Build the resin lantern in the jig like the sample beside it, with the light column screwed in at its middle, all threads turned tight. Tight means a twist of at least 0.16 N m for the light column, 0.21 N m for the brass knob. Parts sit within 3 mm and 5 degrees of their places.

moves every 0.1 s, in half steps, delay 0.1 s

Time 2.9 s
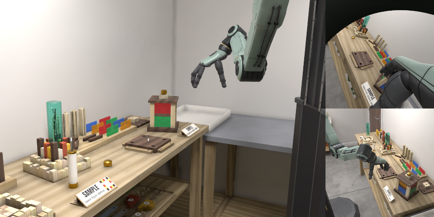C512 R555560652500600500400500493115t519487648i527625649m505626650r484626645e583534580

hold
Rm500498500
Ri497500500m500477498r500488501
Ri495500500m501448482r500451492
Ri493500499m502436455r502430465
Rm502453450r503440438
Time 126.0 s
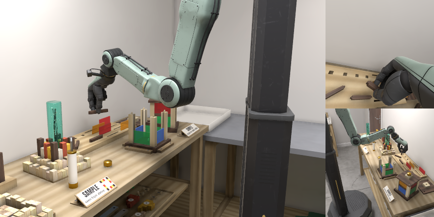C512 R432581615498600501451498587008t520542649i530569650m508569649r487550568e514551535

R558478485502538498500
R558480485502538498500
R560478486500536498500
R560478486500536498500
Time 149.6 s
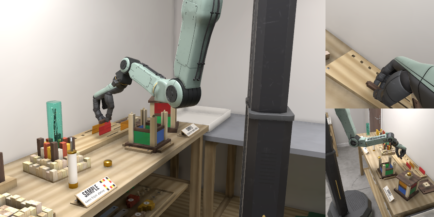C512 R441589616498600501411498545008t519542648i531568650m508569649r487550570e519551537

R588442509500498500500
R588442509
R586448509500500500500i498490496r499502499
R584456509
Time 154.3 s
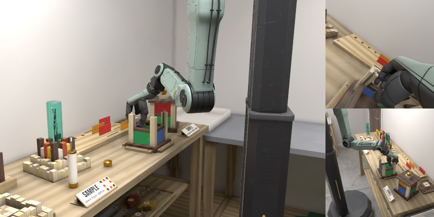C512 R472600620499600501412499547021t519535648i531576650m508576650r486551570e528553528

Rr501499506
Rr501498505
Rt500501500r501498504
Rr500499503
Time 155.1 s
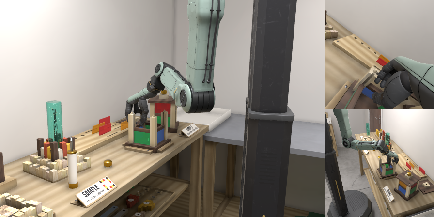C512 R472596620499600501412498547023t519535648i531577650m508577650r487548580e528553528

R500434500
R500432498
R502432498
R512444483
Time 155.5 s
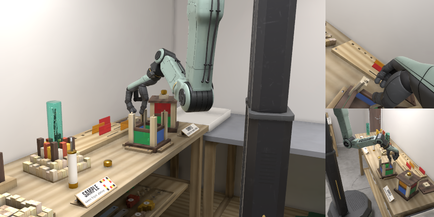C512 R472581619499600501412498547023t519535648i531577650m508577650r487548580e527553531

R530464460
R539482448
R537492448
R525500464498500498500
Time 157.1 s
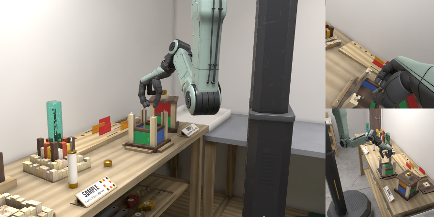C512 R490575612499600501416499554023t519535648i531577650m508577650r487549580e533553522

R500500502 B493500467
B492500462
B491500458
B490500455
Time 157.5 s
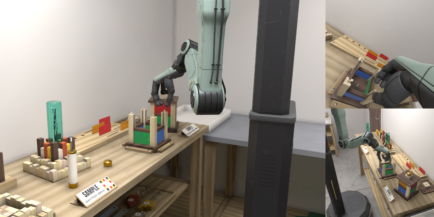C512 R505576618500600501422499563023t519535648i531577650m508577650r487549580e538553524

B489500452
B489501448
B488501445
B488501443
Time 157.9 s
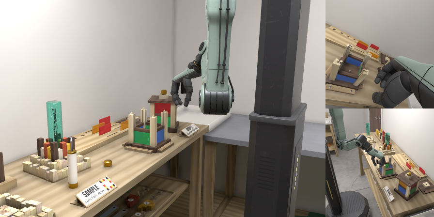C512 R527575622500600501434499575023t519535648i531577650m508577650r487549580e544553524

B487501441
B486501438
B486501436
B486501435
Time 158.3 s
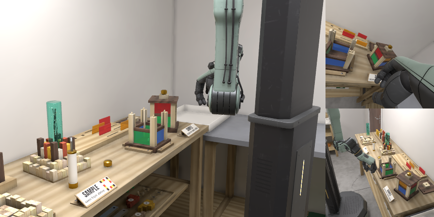C512 R555575623500600501449499586023t519535648i531577650m508577650r487549580e552553524

B486501434
R500500500 B486501432
B485501431
B485501431
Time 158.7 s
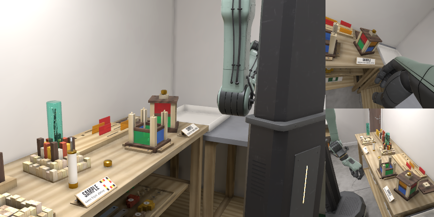C512 R584576618500600501469499595023t519535648i531577650m508577650r487549580e560553521

B485501432
B485501431
B485501432
B486501433
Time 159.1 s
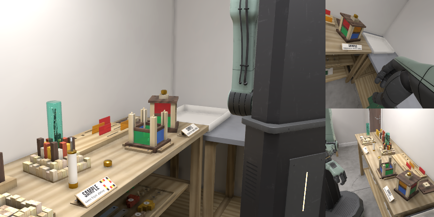C512 R611576606500600501490499599023t519535648i531577650m508577650r487549580e568553517

B486501434
B486501436
B486501438
B487501440
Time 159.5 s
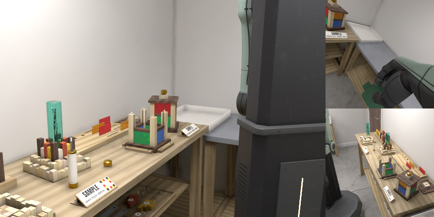C512 R635576590500600501510499600023t519535648i531577650m508577650r487549580e574553512

B488501442
B488501444
B489501447
B490501451
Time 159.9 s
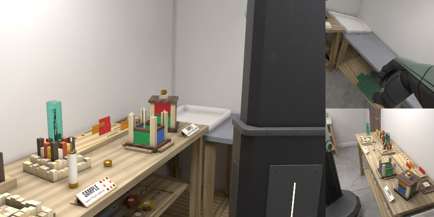C512 R652576573500600501527499596023t519535648i531577650m508577650r487549580e578553507

B490501455
R498500500 B491501458
B492501462
B493501465
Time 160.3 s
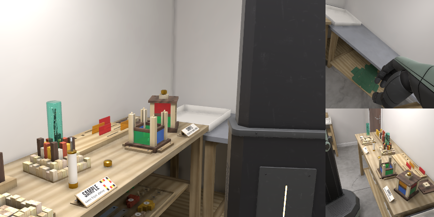C512 R663575558500600501540499592023t519535648i531577650m508577650r487549580e581553502

B493501469
B494501474
B496501479
B497501483
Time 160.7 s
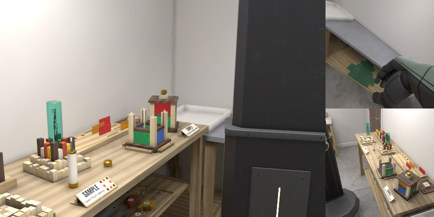C512 R668575548500600501547499588023t519535648i531577650m508577650r487549580e582553499

R499500504 B497501487
B498501492
B500501496
B504501497
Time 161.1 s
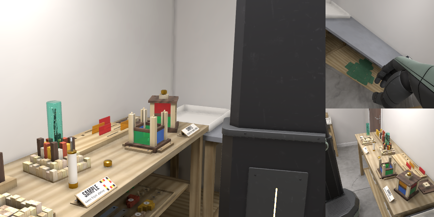C512 R670575545500600501550499587023t519535648i531577650m508577650r487549580e582553498

B511501494
B519501488
B527500481
B534500474
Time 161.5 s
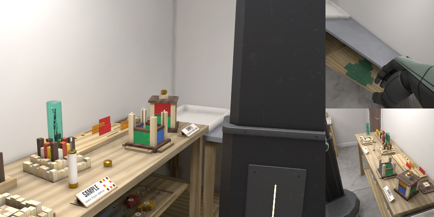C512 R672575551501600501551499586023t519535648i531577650m508577650r487549580e584553505

B541499471
R502500500 B547499467
B551498466
B555498464
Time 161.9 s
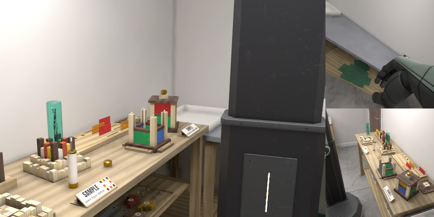C512 R683575563501600501557499582023t519535648i531577650m508577650r487549580e591553524

B559497464
B561497464
B561497465
B560497466
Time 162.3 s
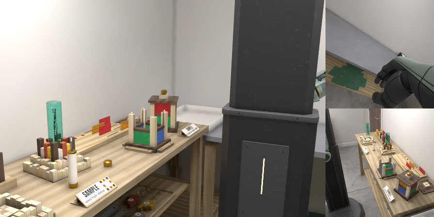C512 R698575578501600501565499576023t519535648i531577650m508577650r487549580e603553548

B559497468
B556497471
B552497473
B548497477
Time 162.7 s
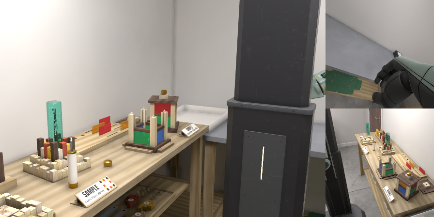C512 R713575590501600500572499569023t519535648i531577650m508577650r487549580e616553570

B543498481
B536498485
R498500498 B528498488
B521498492
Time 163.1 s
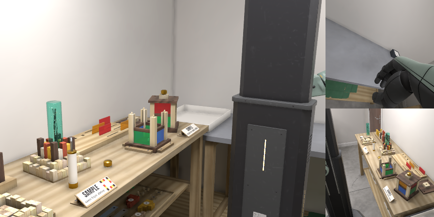C512 R724576598501600500576499565023t519535648i531577650m508577650r487549580e625553583

B513498497
R498498498
B501498504
B502498510
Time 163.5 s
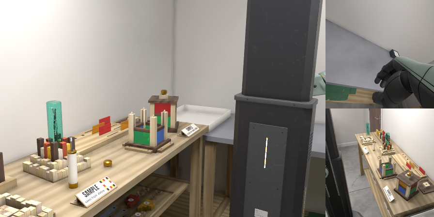C512 R725576601501600500576499565023t519535648i531577650m508577650r487549580e627553586

B504498519
B506499528
B508499536
B510499544
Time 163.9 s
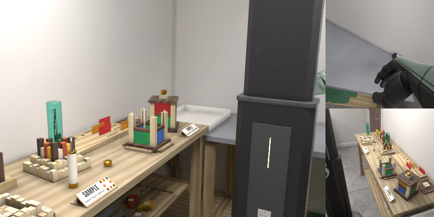C512 R724576611501600501571499570023t519535648i531577650m508577650r487549580e627553589

B511499551
R498500500 B512499557
R498500502 B513499562
B514499567
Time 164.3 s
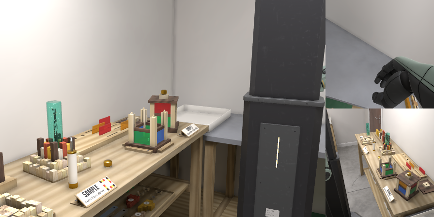C512 R718575632501600501559499580023t519535648i531577650m508577650r487549580e626553596

B515500571
B516500573
B515500572
B515500572
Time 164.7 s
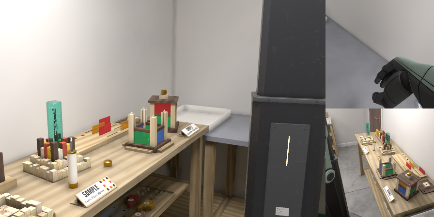C512 R707576658500600501542499591023t519535648i531577650m508577650r487549580e624553603

B515500569
B514500566
B513500563
B512500557
